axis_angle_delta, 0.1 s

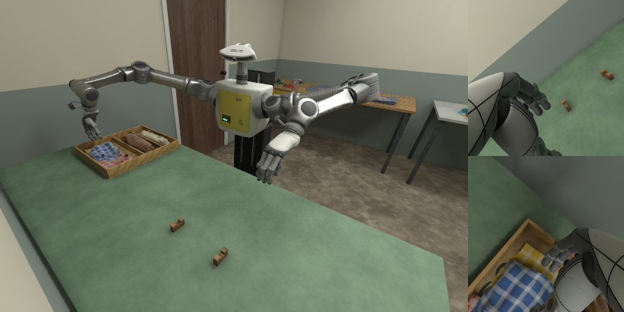R 664 -505 925, -1 38 -93, 0 -93 -38, 61, tips 12 12 134, 25 90 135, 7 90 135, -11 90 132. L 543 442 1023, 20 -2 -98, -97 9 -20, 64, tips 12 -11 134, 25 -91 135, 7 -91 135, -12 -91 131. Base. Camera 1074 667 1410, -72 -49 -50, -58 81 3

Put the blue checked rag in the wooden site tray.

right position: 0.1 -0.7 -1.1; rotation: -0.66 -0.67 -0.36 0.2; gripper: 6.1; thumb: 0.0 0.0 0.0; index: 0.0 0.0 0.0; middle: 0.0 0.0 0.0; ring: 0.0 0.0 0.0
left position: 0.0 0.0 0.0; gripper: 6.4; thumb: 0.0 0.0 0.0; index: 0.0 0.0 0.0; middle: 0.0 0.0 0.0; ring: 0.0 0.0 0.0
base: 0.0 0.0 0.0
